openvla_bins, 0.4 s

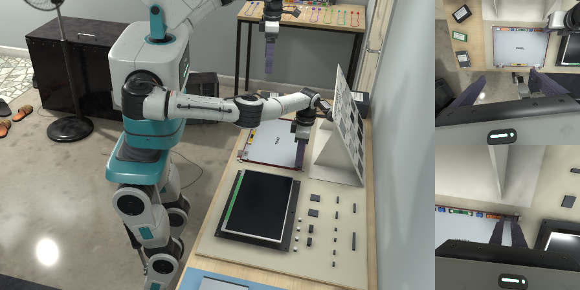R 299 56 1596, -2 82 58, -27 55 -79, 19. L 192 -314 1643, -1 82 58, -9 57 -81, 128. Base. Camera 1003, 1 -82 -58

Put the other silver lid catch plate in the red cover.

127 133 132 128 128 128 30 128 128 128 128 128 128 255 128 128 128
